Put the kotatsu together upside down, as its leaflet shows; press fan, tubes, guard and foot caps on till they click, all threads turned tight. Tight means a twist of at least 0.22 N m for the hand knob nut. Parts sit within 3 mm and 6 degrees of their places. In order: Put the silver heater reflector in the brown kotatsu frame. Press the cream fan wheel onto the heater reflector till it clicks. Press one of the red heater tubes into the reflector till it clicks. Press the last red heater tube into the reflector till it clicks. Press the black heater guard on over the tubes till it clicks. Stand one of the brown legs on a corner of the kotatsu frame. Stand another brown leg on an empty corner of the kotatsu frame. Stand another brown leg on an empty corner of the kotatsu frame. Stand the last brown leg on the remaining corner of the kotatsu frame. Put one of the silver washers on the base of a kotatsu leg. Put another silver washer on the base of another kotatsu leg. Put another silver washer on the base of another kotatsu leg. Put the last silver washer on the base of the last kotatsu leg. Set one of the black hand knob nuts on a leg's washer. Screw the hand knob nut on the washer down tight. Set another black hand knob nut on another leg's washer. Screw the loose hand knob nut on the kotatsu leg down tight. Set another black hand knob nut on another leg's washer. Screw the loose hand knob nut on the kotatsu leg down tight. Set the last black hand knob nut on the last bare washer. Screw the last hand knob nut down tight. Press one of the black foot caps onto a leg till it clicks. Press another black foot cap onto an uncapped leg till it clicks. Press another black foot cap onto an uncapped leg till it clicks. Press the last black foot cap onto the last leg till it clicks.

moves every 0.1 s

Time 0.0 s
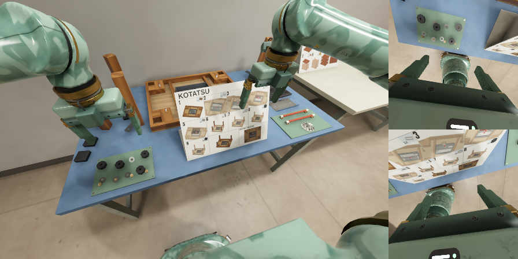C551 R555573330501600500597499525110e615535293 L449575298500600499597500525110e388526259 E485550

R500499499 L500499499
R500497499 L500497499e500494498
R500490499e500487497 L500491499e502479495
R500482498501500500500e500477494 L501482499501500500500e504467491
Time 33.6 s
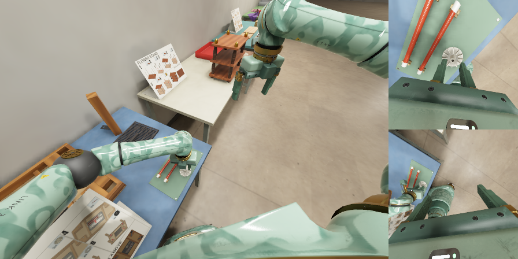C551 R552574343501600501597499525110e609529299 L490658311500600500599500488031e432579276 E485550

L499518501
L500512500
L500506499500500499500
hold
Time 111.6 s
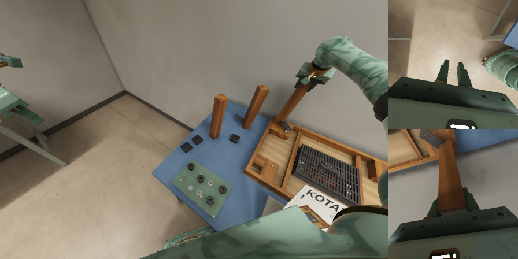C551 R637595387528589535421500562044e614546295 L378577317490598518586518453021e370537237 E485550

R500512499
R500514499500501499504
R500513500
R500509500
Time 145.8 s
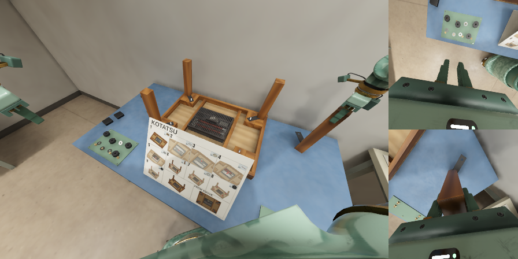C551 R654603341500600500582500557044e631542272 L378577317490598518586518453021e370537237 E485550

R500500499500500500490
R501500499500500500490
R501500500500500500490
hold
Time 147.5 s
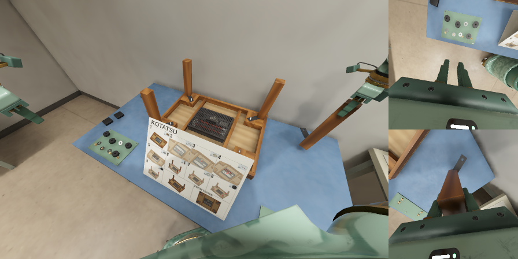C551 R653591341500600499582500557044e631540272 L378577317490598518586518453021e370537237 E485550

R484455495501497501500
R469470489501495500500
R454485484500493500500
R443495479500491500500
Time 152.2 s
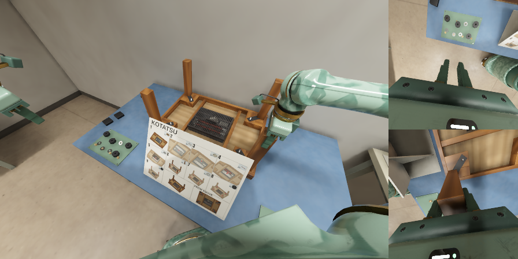C551 R567601311500600500547500588044e629542275 L378577317490598518586518453021e370537237 E485550

R500501500
hold
R500500499
hold
hold
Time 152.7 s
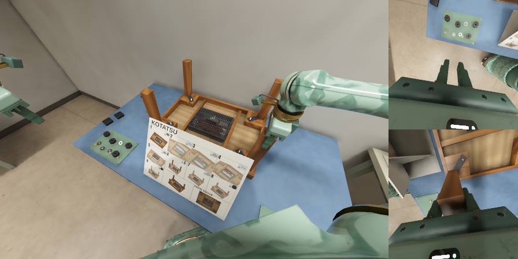C551 R566601311500600500547500588044e629542275 L378577317490598518586518453021e370537237 E485550

R500501500500500500518
hold
hold
hold
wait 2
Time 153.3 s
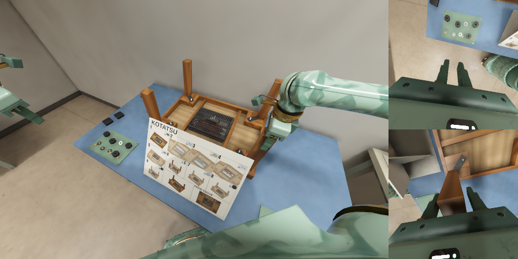C551 R566602312500600500547500588062e629542275 L378577317490598518586518453021e370537237 E485550

R500495499
R500489499
R500480499
R500472499
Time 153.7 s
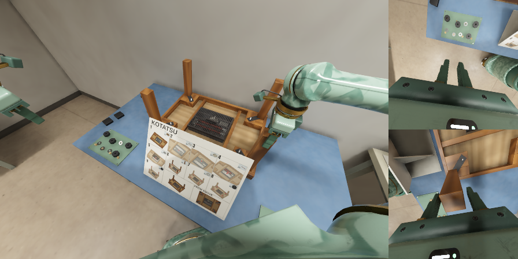C551 R566596311500600500547500588062e629541275 L378577317490598518586518453021e370537237 E485550

R500466500
R500463500
R499454499
R499448499
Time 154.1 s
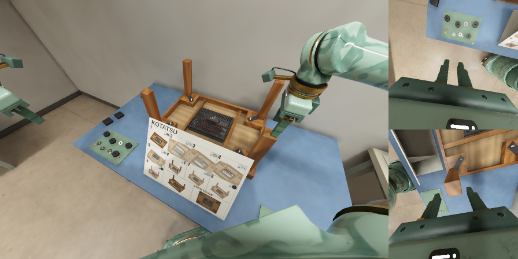C551 R566579311500600501547499588062e629538276 L378577317490598518586518453021e370537237 E485550

R500454499
R500468500
R500484500
hold
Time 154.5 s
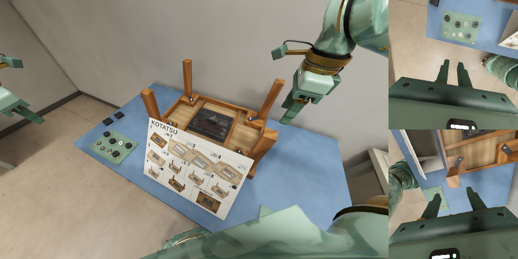C551 R566568312500600501547499588062e627534278 L378577317490598518586518453021e370537237 E485550

hold
hold
B501502500
B503508499
B506517498
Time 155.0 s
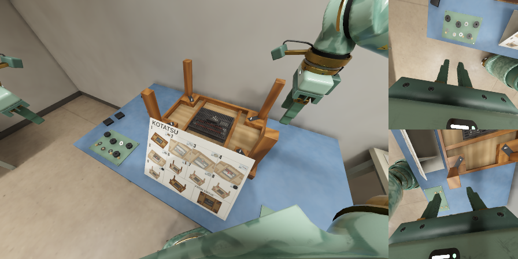C551 R566568311500600500547500588062e627534278 L378577317490598518586518453021e370537237 E485550

R498499500500500500500 B510526498
B514535497
B517542496
B519549496
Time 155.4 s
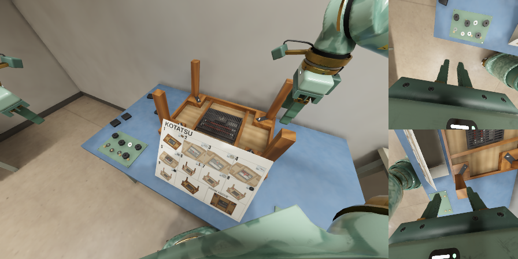C551 R566568312500600500547500588062e627534278 L378577317490598518586518453021e370537237 E485550

B522556496
B524561495
B525564494
B526566494
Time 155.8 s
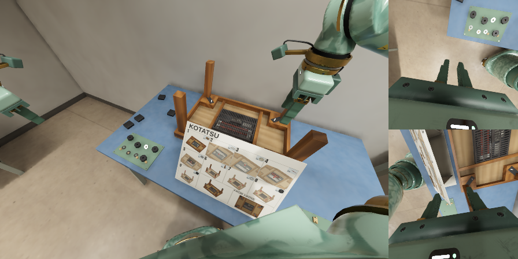C551 R566568312500600500547500588062e631534278 L378577317490598518586518453021e374537236 E485550

B527568494
B527567494
B526565494
B525562495
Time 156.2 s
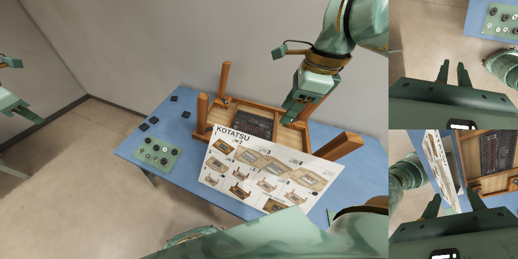C551 R567567312500600500547500588062e628534278 L378577317490598518586518453021e371537237 E485550

R502500499 B523559495
B520552496
B518546496
B515538497
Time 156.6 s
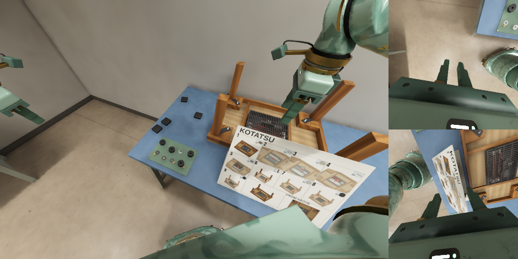C551 R566567311500600500547500588062e630534278 L378577317490598518586518453021e373537237 E485550

B512531497
B508522498
B505513499
hold
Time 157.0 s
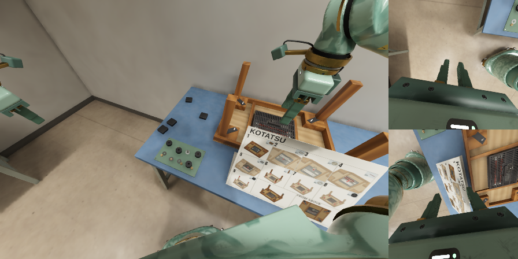C551 R567567311500600500547500588062e628534278 L378577317490598518586518453021e371537237 E485550

hold
hold
hold
hold
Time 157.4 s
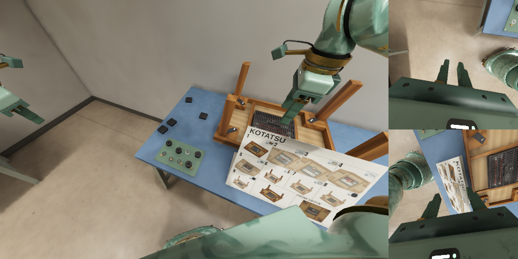C551 R566567311500600500547500588062e628534278 L378577317490598518586518453021e371537237 E485550

hold
hold
R492506502501504501500
R482514505501509502494
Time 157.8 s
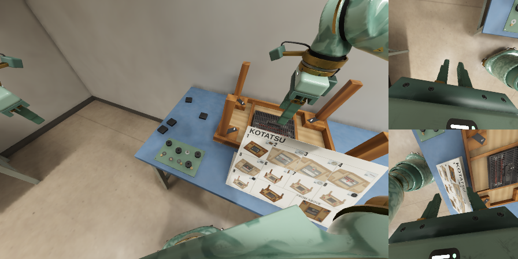C551 R565568312500600501549499587062e627534279 L378577317490598518586518453021e370537237 E485550

R467526510502517503500
R455535514503524504492
R448541516504529504500
R446544517505530505496
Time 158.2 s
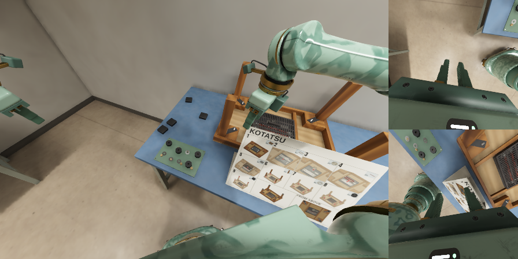C551 R546584318496600506577499564048e619536290 L378577317490598518586518453021e370537237 E485550

R445545518507530505500
R445545518507530504495
R445544518507530504500
R445545518508531503496
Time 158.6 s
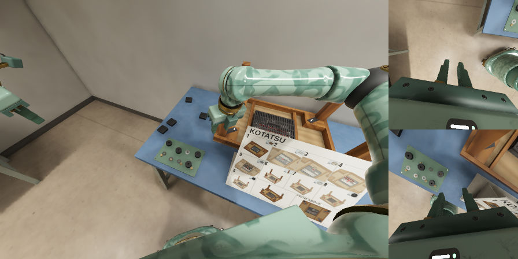C551 R524603326496599517596499526039e600543306 L378577317490598518586518453021e370537237 E485550

R446545518509531502500
R447544518508530501495
R448547517508529501500
R452549516508527500500
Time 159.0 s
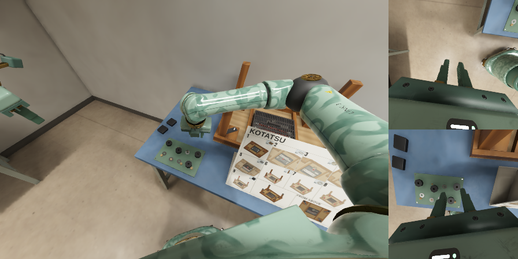C551 R505619332504597525599499489034e574552315 L378577317490598518586518453021e370537237 E485550

R463552511506521500500
R476553507504514500500
R489552503503507501500
R497547501
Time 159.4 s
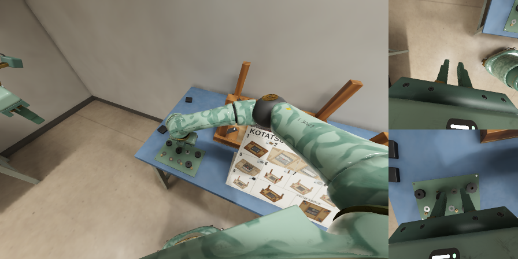C551 R494644336511595529594499467034e556565313 L378577317490598518586518453021e370537237 E485550

R500535500
R500522500
R500511500
hold
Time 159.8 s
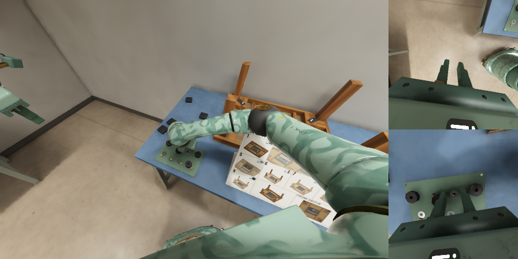C551 R493652336510595530595500467034e554572310 L378577317490598518586518453021e370537237 E485550

hold
hold
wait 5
R498509497501494500500
R497519495502490499500
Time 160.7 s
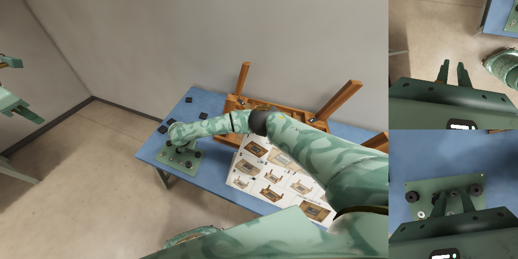C551 R493653336509595530595500470034e554573310 L378577317490598518586518453021e370537237 E485550

R498522495501492499500
R499518498
R500510500
hold
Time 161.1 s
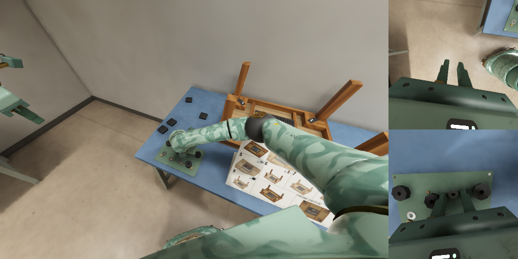C551 R492661335508594532597499477034e553577308 L378577317490598518586518453021e370537237 E485550

hold
R500500500501499500467
hold
R501500499500500500500
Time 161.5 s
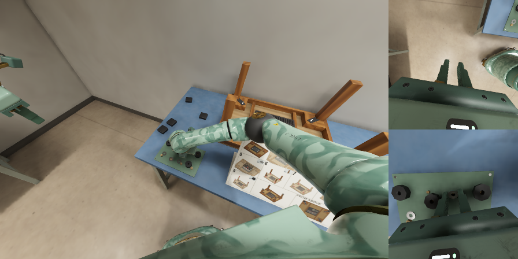C551 R492661335508594533597500478023e553577308 L378577317490598518586518453021e370537237 E485550

hold
hold
hold
R500492500
R500484500
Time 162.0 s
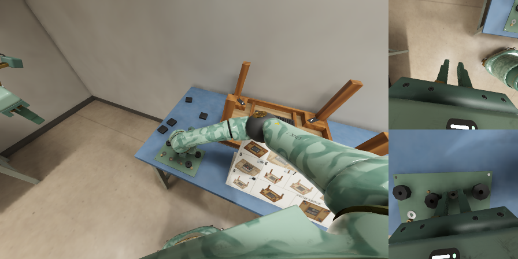C551 R492659335508594532597500477023e553577308 L378577317490598518586518453021e370537237 E485550

R500472500
R500463499
R500448499e509470513
R500436500e508461514
